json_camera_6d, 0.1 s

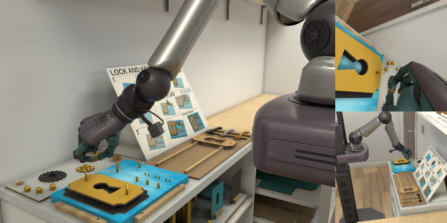R -176 116 762, -25 75 61, -87 10 -48, 4, tips 18 33 106, 18 59 108, 7 43 68, -10 41 60, -21 40 54. Base. Camera 346, 0 -98 -22
{"arm": {"position": [-0.176, 0.116, 0.762], "rotation": [0.421, 0.655, -0.628, -0.871, 0.099, -0.481], "gripper": 0.004, "thumb": [0.018, 0.033, 0.106], "index": [0.018, 0.059, 0.108], "middle": [0.007, 0.043, 0.068], "ring": [-0.010, 0.041, 0.060], "little": [-0.021, 0.040, 0.054]}, "base": [0.000, 0.000, 0.000]}

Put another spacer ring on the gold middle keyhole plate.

{"arm": {"position": [-0.125, 0.129, 0.704], "rotation": [0.406, 0.653, -0.639, -0.884, 0.103, -0.456], "gripper": 0.000, "thumb": [0.018, 0.036, 0.104], "index": [0.019, 0.054, 0.106], "middle": [0.007, 0.044, 0.066], "ring": [-0.010, 0.042, 0.059], "little": [-0.021, 0.040, 0.054]}, "base": [0.000, 0.000, 0.000]}
